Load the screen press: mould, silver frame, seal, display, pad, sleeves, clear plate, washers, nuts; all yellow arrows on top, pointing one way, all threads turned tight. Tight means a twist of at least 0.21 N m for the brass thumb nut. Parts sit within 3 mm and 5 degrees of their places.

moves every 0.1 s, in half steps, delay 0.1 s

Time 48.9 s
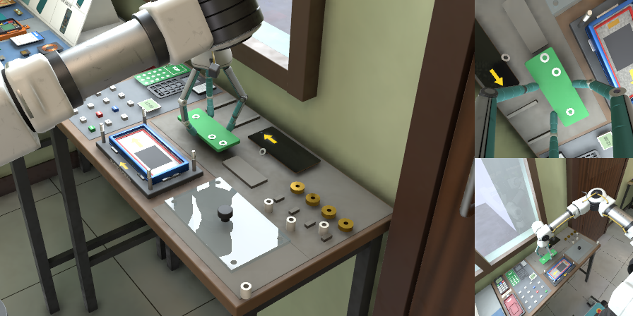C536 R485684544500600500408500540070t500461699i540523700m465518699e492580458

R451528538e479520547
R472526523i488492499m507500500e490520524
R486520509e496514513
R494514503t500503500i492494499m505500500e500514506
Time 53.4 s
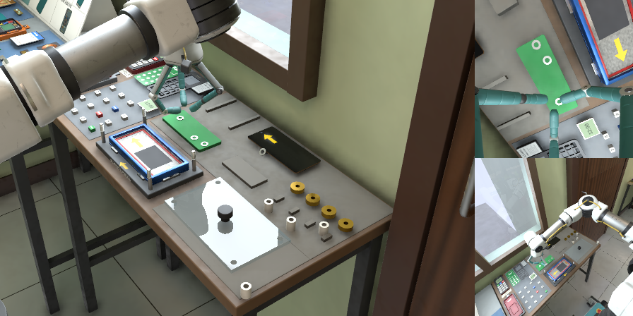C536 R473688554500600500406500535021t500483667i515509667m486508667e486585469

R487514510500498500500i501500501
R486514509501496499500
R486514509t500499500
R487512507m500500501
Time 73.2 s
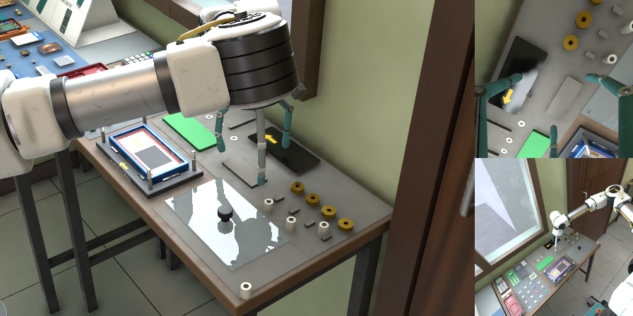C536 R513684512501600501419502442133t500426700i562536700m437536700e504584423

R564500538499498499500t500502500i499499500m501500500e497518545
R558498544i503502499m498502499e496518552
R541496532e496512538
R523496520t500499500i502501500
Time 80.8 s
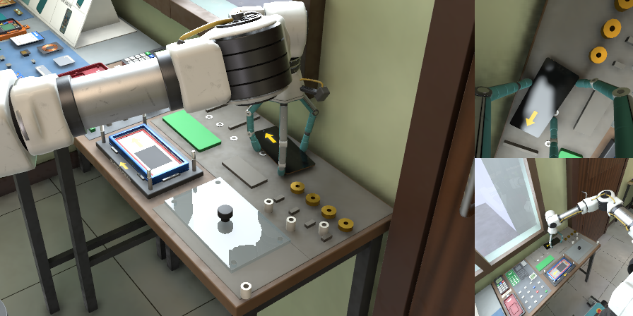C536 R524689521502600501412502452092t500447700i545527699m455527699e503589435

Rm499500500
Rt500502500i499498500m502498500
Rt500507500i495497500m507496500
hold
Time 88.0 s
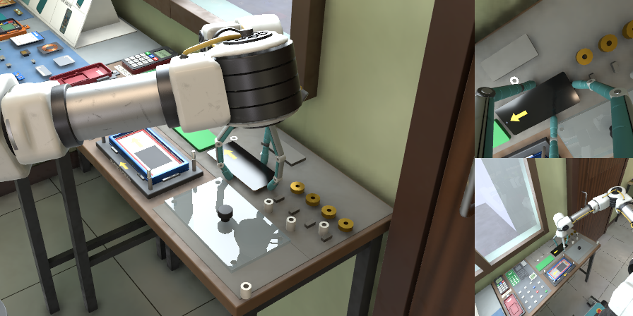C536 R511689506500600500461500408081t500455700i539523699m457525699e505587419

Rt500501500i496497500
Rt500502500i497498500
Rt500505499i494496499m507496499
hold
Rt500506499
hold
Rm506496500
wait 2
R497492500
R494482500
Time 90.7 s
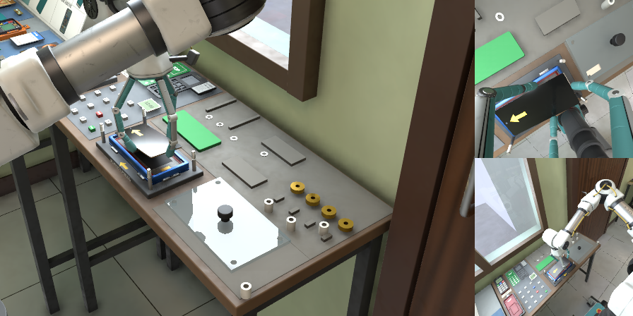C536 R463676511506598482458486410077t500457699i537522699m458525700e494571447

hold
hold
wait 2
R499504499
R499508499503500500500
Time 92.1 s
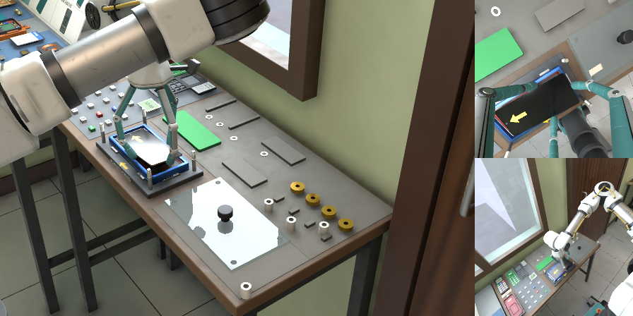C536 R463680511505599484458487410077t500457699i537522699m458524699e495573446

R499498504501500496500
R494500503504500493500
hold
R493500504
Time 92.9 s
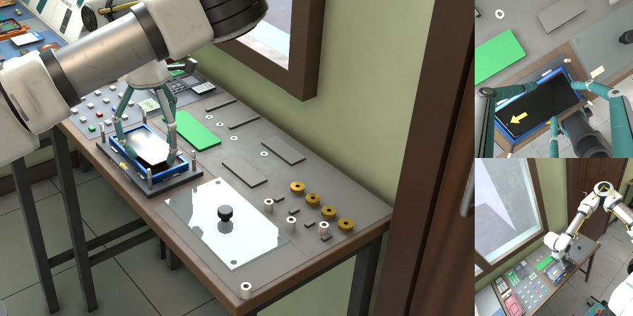C536 R463681512508599486457490410077t500457699i538522700m458525699e494573447

Rt500498500i501501500m499500500
Rt500498500i502501500m498501500
Rt500497500i502501500m498501500
Rt500493500i506503500m495502500
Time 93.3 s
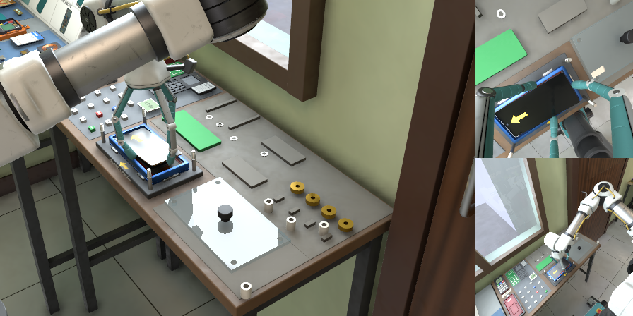C536 R463681513508599486457490410081t500455699i539523700m456526699e494573447

Rt500489500i509505500m492504500
Rm495503500
Rm499501500
R496498501501500501500m502499500
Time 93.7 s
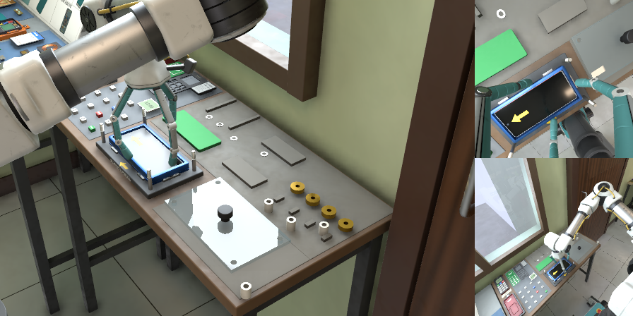C536 R463681513508599486457490410100t500444699i548528700m449529700e494573447

R490496507509498506500
R484496513517498511500
R480496517524498515500e522514452
R480496520528498517500
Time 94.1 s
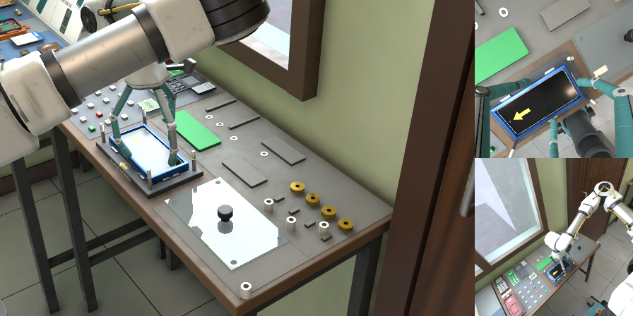C536 R461681514504600491458494409099t500444699i548528700m451529700e496574443

R477496520530498518500
R477498520528496517500
R484502516521498513500
R489506509
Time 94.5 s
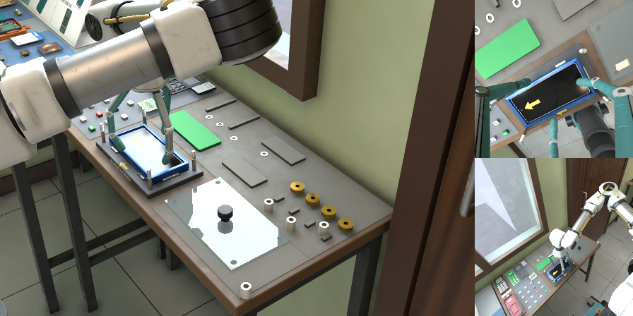C536 R458680518495600507460504409099t500444699i548528700m451529700e500578435

R490506507
R490506504
R493502504
R496502504
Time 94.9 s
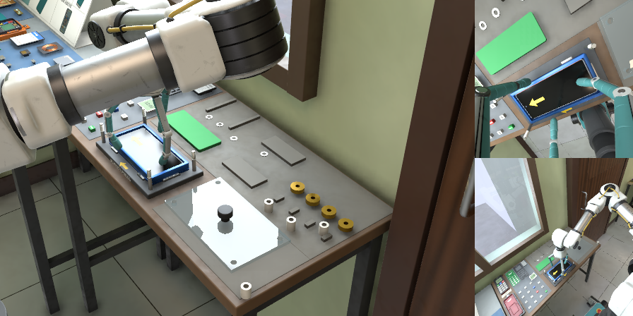C536 R456681519493599510460506409100t500444699i549528699m451529700e500579435

R500502506
R503502506
R499502504
R494500500
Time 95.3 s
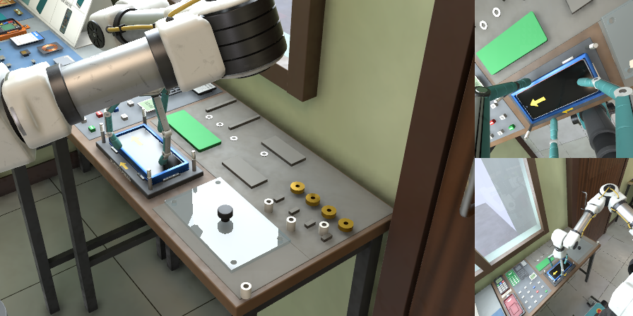C536 R457681520493599510460506409100t500444699i549529699m451529700e500579436

hold
R493500499
hold
hold
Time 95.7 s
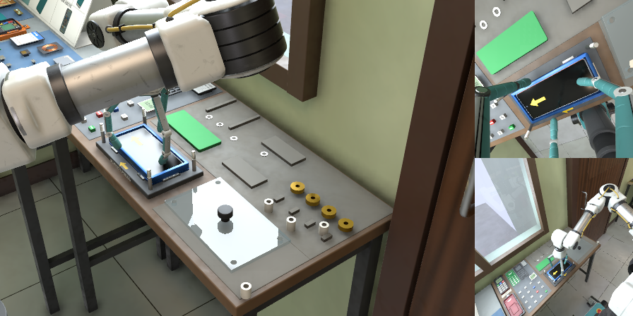C536 R456681520493599510460506409100t500444699i549528699m451529700e500579436

Ri498500501
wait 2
R499490504500502500500
R504480513499506501500t500502500i497499500m502499500
R521472535496520499500t500505500i495497500m505497500e487482524
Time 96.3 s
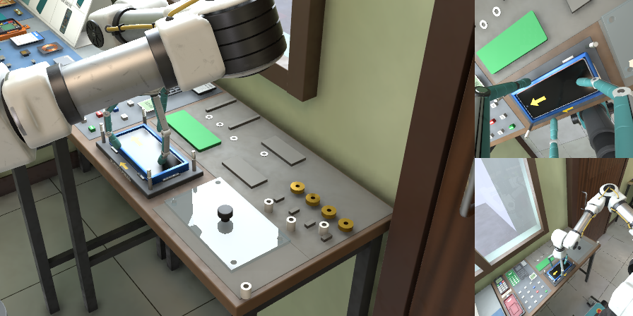C536 R456680520493599510459506409099t500444699i548528700m451528700e500579436

R540470562492538497500t500506500i494496499m507496500e479480550
R562476593487556496500t500500501i501500500m500499500e468486581
R575488614483568494500t500497500m498501500e464502599
R574512613486566494500t500497500e461516605
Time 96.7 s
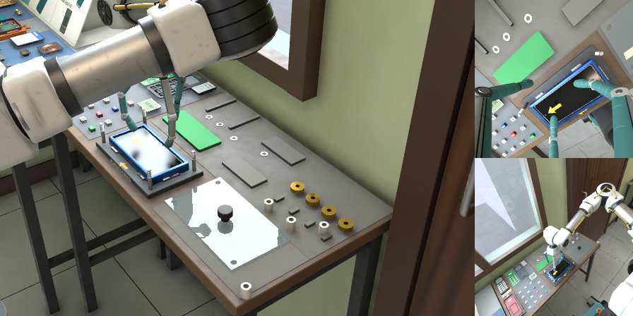C536 R465677533496600505437501422093t500447700i546526700m455526700e496576446

R560540593489556494500i501501500
R541548561494538494500
R521540532497522494500
R507524513
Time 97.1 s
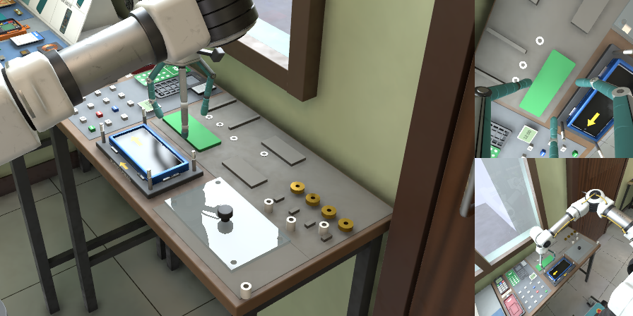C536 R474683544499600500419499441095t500446700i547527700m454527700e492581459

hold
hold
hold
hold
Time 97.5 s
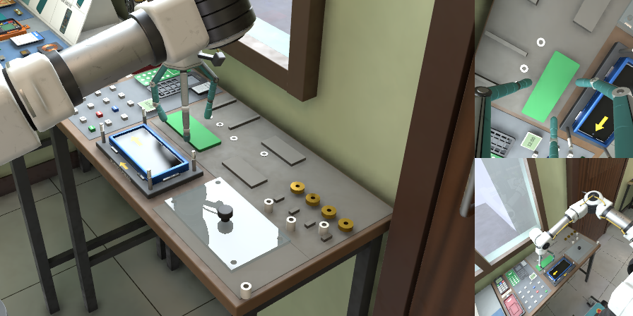C536 R474685545500600500419500442095t500446700i547527700m454527700e491582460

R497504500
R497512500
R497518500
R497520500
R497516500
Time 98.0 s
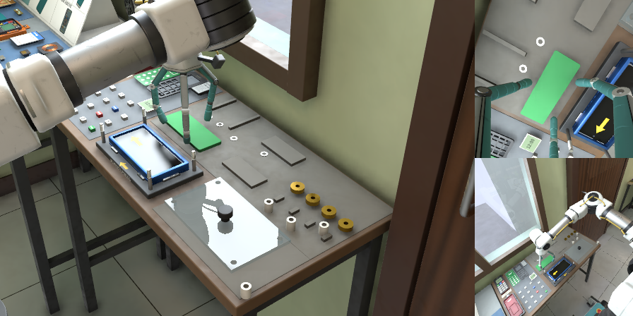C536 R474687545500600500419500442095t500446700i547527700m454527700e492584460

R497514500
hold
hold
hold
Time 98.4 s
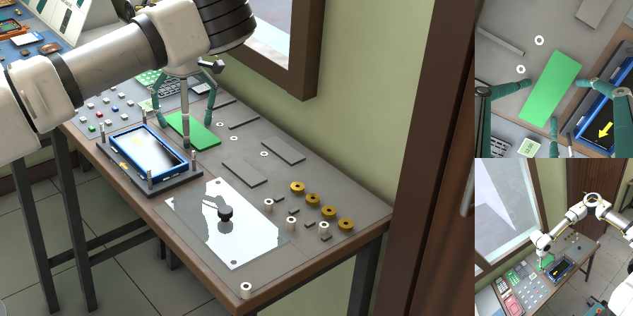C536 R474689545500600500419500442095t500446700i547527700m454527699e492585460

Rt500505500i496498500m504497500
hold
Rt500505500i496498500
Rt500505500i496498500m505498500
Rt500505500i496498500
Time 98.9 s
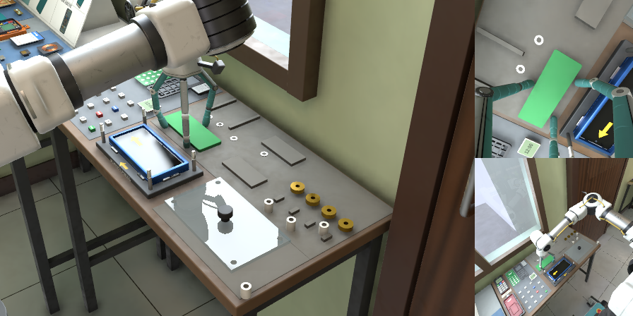C536 R474689545500600500419500442088t500451700i545526700m456525699e492585460

Rt500501500i496497500m505498500
R499500501500500500500t500499500i496497500m504497500
Rt500498500i496497500m504497500
Ri496498500m504497500
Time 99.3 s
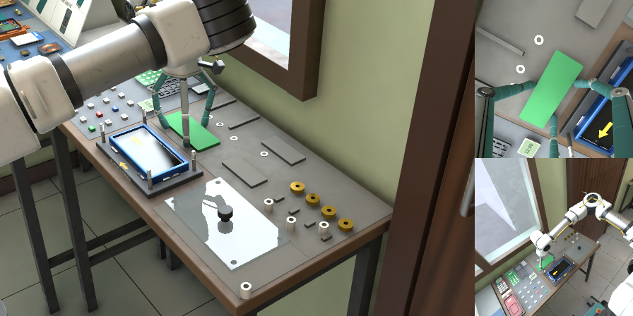C536 R474689545500600500419500442083t500453700i543524700m459524699e492585460

Ri496498500m504497500
Ri496498500m504498500
Ri496498500m504498500
Ri496498500m504498500
Ri496497500m504497500
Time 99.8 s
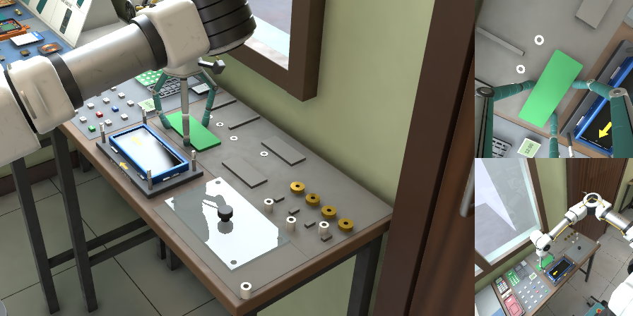C536 R474689545500600500419500442077t500452700i538522700m463521700e492585460

Ri496497500m504497500
Ri496497500m504497500
Ri496497500m504497500
Ri495498500m505497500
Ri495498500
Ri495497500m501500500
hold
R497502500i495497500
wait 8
Ri499499500
Rt500505500i494496499m506497499
Rt500508499i490494498m510494498
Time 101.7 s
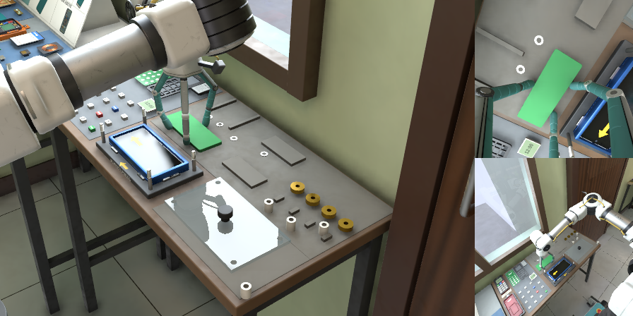C536 R474689545500600500418500442074t500452700i535521700m465520700e492585460

hold
Rt500509499i491493498
Ri495494499m505494499
Rt500508499
Rm504493499
hold
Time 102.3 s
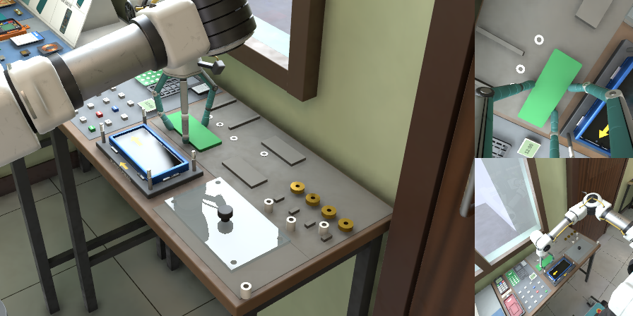C536 R474689545500600500419500442067t500452699i530519699m469519699e492585460

Ri497493499
hold
R500496500
R500490500i497493500m503492500
R499472501
R497448500e497472492
R491428494e497460486
R484418484i498494499m503493499e499450476
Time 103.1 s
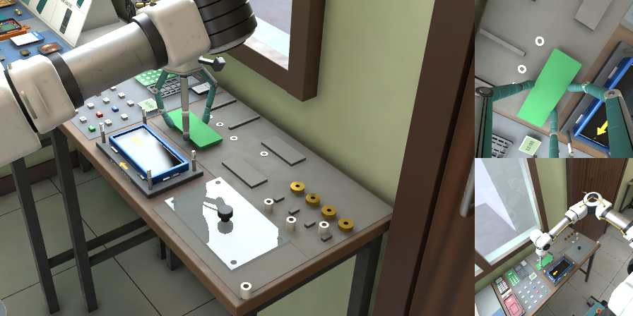C536 R474685545500600500419500442067t500452699i530518699m469518700e491581459

R470422468e503450466
R455432446e504448456
R442444428500498500500e508454449
R430460414e508458446
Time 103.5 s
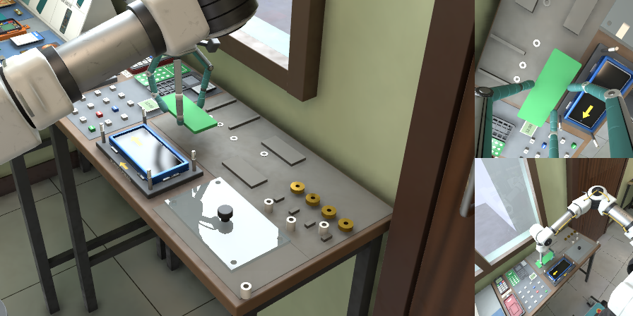C536 R470673539500600500419500442067t500452699i531518699m469518699e492572452

R429480410497498500500e508466449
R428502411497498500500e508478458
R433526420e508494472
R447548437e511510483
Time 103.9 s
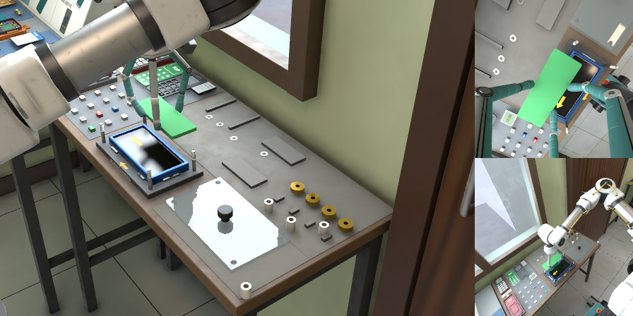C536 R459670525501600500419501441067t500452699i531518699m469518699e493568445

R465552459
R480542477
R489526492
hold
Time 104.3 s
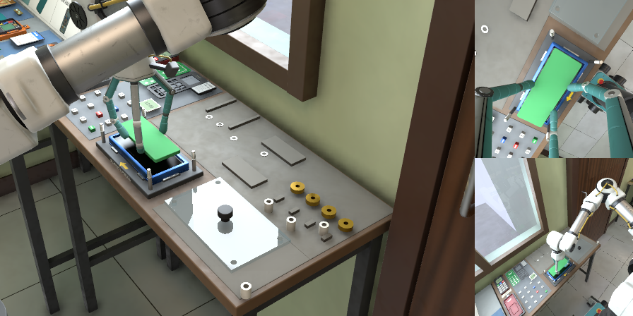C536 R453678518500600499419500441067t500452699i531518699m469518699e494570445

hold
R497500500
hold
hold
R497502500
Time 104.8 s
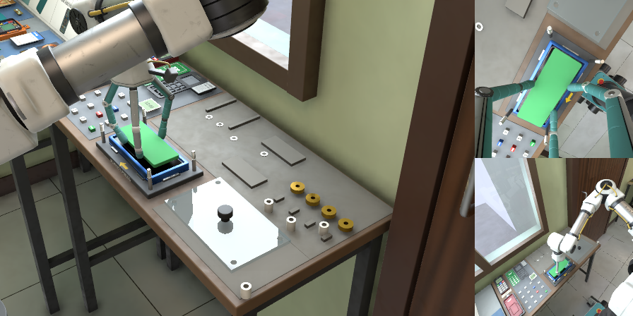C536 R453679518500600499419500441067t500452699i531518699m469518699e494571445

R497504500
R497506500500498503500i499493499
R497506500
R500506500
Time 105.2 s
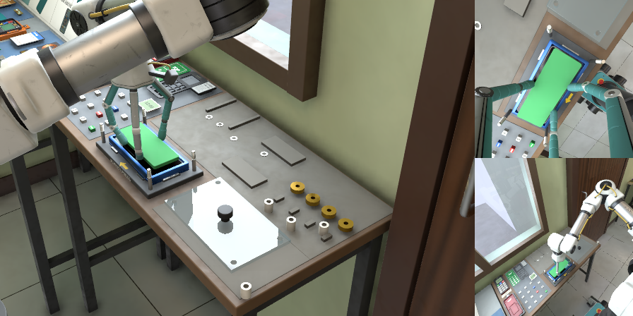C536 R453681518499600499420499440067t500451699i531518699m469518699e495572445

R499506501t500507500i499495500m502495499
R499504501t500502500i499499500m501498500
R497502500t500499500i500501500m499500500
Ri501501500m498501500
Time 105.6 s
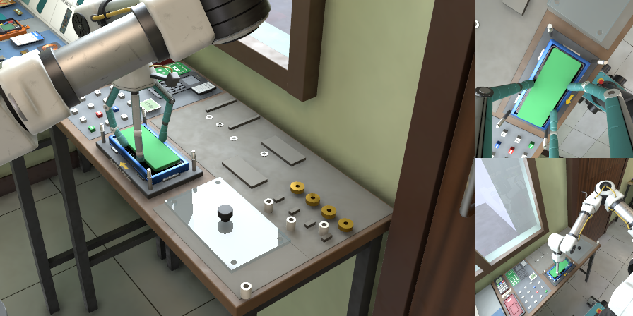C536 R453682518499600499420499440069t500450699i531519700m469518700e495573445

Rt500499500i502501500m498501500
Rt500498500i503501500m497501500
Rt500494500i509505500m491505500
Rt500493500i512507500m488507500
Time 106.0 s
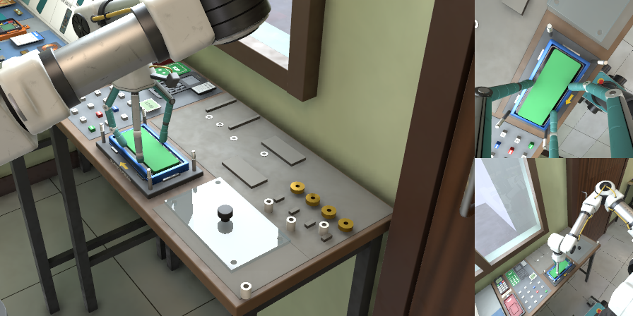C536 R453682518499600499420499440077t500447699i535521700m465520700e495573445

Rt500497500
Rt500501500
Rt500503500i502501500
Rt500504500
hold
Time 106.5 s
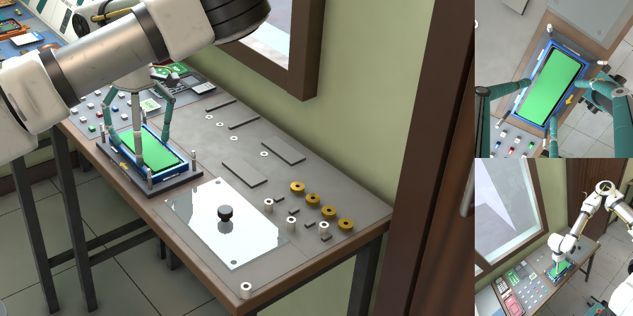C536 R453682518499600499420499440092t500445699i545526700m455526700e495573445

hold
hold
R499490501
R503476497
R518452487
